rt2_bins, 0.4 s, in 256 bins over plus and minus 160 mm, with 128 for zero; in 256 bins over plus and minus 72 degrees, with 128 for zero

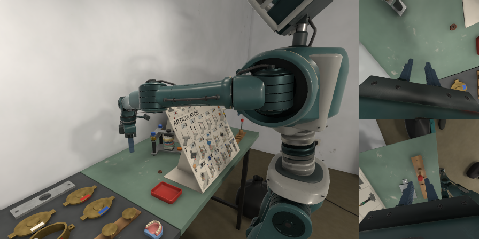R 316 -463 145, -1 -1 -100, -100 0 1, 29. L 613 180 100, -1 0 -100, -79 61 1, 32. Base. Camera -37 729 510, 54 -78 -32, -82 -57 -1

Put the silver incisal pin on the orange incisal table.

0 125 127 121 131 127 128 188 128 128 128 128 128 128 182 128 128 128
